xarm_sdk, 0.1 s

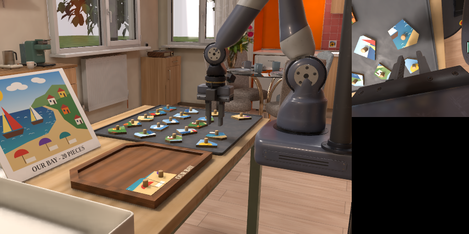R 325 53 72, 0 1 -100, -100 1 0, 30. Base. Camera -79 1138 376, 44 -87 -24, -89 -45 0
arm.set_servo_cartesian([324.6, 52.6, 71.7, 179.8, 0.5, -90.4])
arm.set_gripper_position(232)
base.move(0.0, 0.0, 0.0)

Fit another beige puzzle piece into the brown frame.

arm.set_servo_cartesian([326.7, -13.9, 71.4, 179.6, -0.2, -86.9])
base.move(0.1, -0.2, 0.0)
